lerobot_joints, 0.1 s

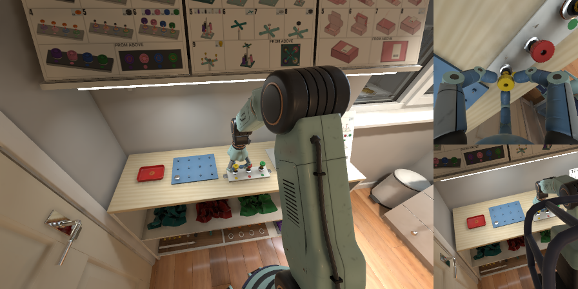R joints 15 26 106 3 41 168, 458 -121 65, 1 0 -100, -100 8 -1, 31, tips 0 -24 132, 20 12 132, -21 11 132. Torso joints 288. Base. Head -25 42. Camera 48 175 666, 67 -31 -67, -42 -91 0
{"j1.pos": 14.6, "j2.pos": 25.8, "j3.pos": 105.7, "j4.pos": 3.1, "j5.pos": 41.2, "j6.pos": 168.0, "grip.pos": 22, "thumb_x.pos": 0.0, "thumb_y.pos": -23.7, "thumb_z.pos": 131.8, "index_x.pos": 20.0, "index_y.pos": 11.5, "index_z.pos": 132.3, "middle_x.pos": -20.7, "middle_y.pos": 11.4, "middle_z.pos": 132.4, "t1.pos": 287.5, "forward.pos": 0.0, "left.pos": 0.0, "turn_left.pos": 0.0, "pan.pos": -24.9, "tilt.pos": 41.9}

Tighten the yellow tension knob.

{"j1.pos": 14.7, "j2.pos": 25.8, "j3.pos": 105.6, "j4.pos": 3.2, "j5.pos": 41.3, "j6.pos": 157.1, "grip.pos": 23, "thumb_x.pos": 0.0, "thumb_y.pos": -24.6, "thumb_z.pos": 132.8, "index_x.pos": 20.0, "index_y.pos": 11.5, "index_z.pos": 132.2, "middle_x.pos": -21.6, "middle_y.pos": 12.4, "middle_z.pos": 132.4, "t1.pos": 287.5, "forward.pos": -0.1, "left.pos": -0.1, "turn_left.pos": 0.0, "pan.pos": -24.9, "tilt.pos": 41.9}
